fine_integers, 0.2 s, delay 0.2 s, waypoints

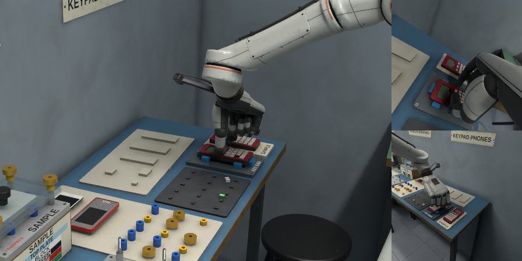R 620 -104 32, 4 0 -100, 4 -100 0, 8, tips 24 46 154, 25 86 157, 9 63 92, -15 60 82, -31 59 74. Base. Camera 42 1292 705, 40 -83 -38, -89 -45 5
62030,-10439,3233,31399,613,554,764,2405,4559,15420,2496,8584,15748,923,6322,9184,-1455,5989,8160,-3107,5881,7410,0,0,0

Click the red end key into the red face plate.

61940,-10261,3633,31433,615,341,667,2412,4604,15435,2477,8636,15743,923,6277,9335,-1391,5972,8218,-3009,5792,7481,11,26,0
